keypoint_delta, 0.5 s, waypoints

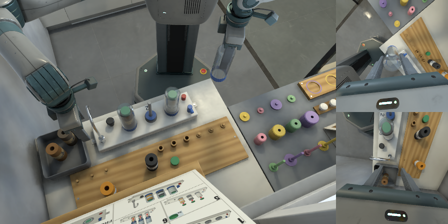R -258 739 295, 0 100 0, 37 0 -93, 66. L 195 677 522, 0 100 0, -15 0 -99, 57. Base. Camera 964, 1 90 43, 100 -1 0

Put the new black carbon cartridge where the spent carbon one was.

R623530461499499505503499497 L500500500502500511499500488 B500500500
